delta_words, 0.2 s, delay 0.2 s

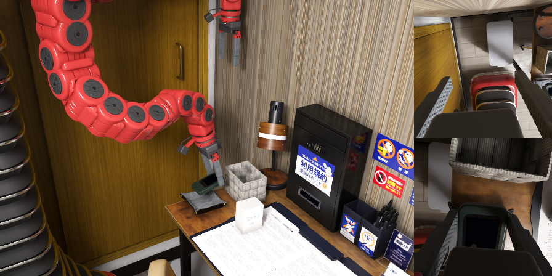R 34 718 1109, 24 97 5, 48 -7 -87, 61. L 81 425 1429, 0 100 0, 50 0 -87, 80. Camera 810, 0 46 89, 100 -1 0

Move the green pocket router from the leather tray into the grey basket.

R right 24 up 39 away 18 tipaway 6 tipright 19 close 11 L right 0 tipaway 0
